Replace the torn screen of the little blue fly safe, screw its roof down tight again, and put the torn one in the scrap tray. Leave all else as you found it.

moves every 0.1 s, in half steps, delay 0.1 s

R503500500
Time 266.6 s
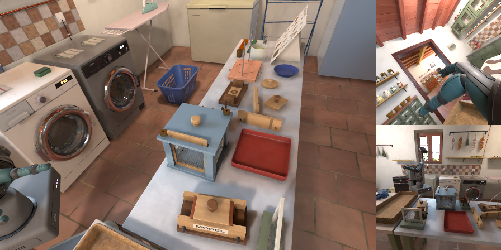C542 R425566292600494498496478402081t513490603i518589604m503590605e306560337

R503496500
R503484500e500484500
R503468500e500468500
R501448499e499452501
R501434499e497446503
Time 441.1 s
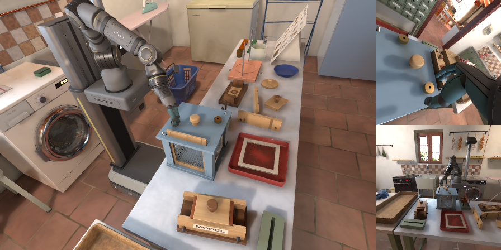C542 R475612383500600500535500406051t512508604i520571605m505572605e402536447

Rt500505500i500495500m500495500
R501506501t500504500i500495500m500495500
R500502500t500504500i500495500m500495500
Rt500504500i500495500m500495500
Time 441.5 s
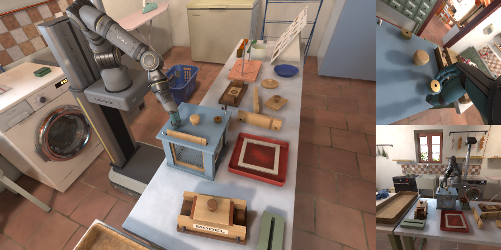C542 R475616383500600500535500407041t512513604i520566605m505566605e403537446

Rt500504500i500495500m500495500
Ri500495500m500495500
Rt500503500i500495500m500495500
R499500499t500503500i500495500m500495500
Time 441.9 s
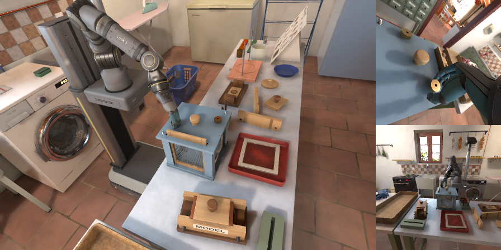C542 R475616383500600500535500407031t513517604i520560605m505560605e403537446

Rt500503500i500495500m500495500
Rt500504500i500494500m500495500
Ri500496500m500495500
R501500499t500499500i500500499m500495500
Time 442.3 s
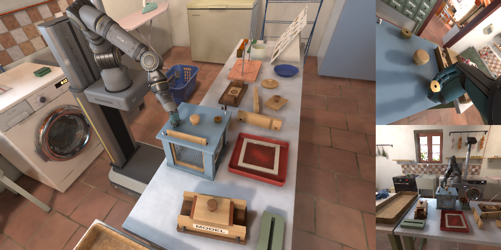C542 R475616383500600500535500407023t512519604i520555606m505554605e403537446

Rt501503499i500497499m500499499
Rt501509498i499495498m500498498
R500492500t501512498i499494499m500498498
R500478500m500497499
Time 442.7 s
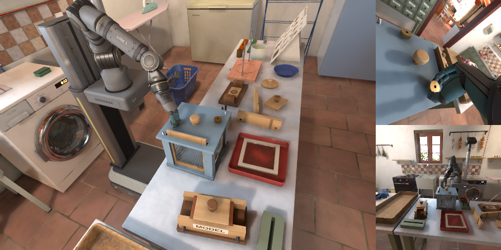C542 R475616383500600500535500406022t513519604i520554605m505552605e403537446

R492462491
R479454478i499493498m500496499
R465456464
R451468453t501511498i499492498m500495498
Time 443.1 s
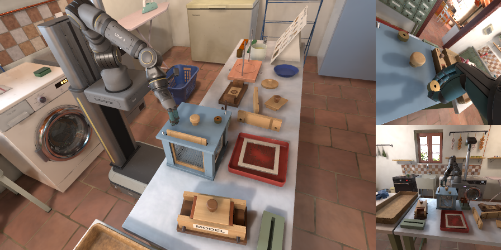C542 R474612382500600500536500407020t513521604i520554606m505553605e402536447

R448480453t501512497
R454488458t501513497m499495498e470506490
R465494470e478506491
hold
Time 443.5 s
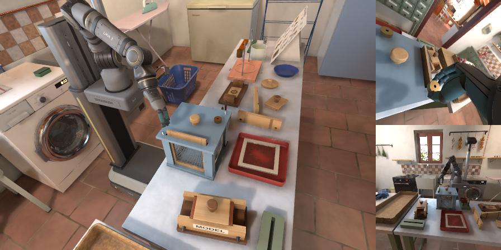C542 R467608375500600500535500406020t513521604i521553606m506552605e398536447

hold
hold
hold
R504512496
R507522493
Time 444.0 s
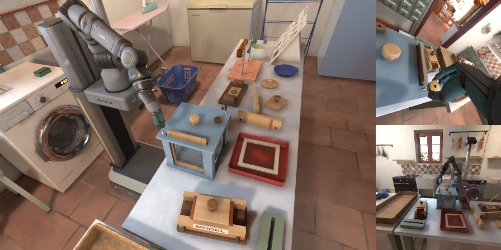C542 R464608373500600500535500407020t512521604i521554606m505552605e396537446

R510532493i498491497
R509532494
R506526497
R503522497
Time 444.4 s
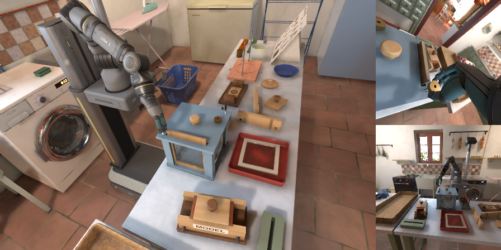C542 R465612372500600500535500407020t512521604i520553606m505552605e397538444

R501518499
R501516499
R500510500
hold
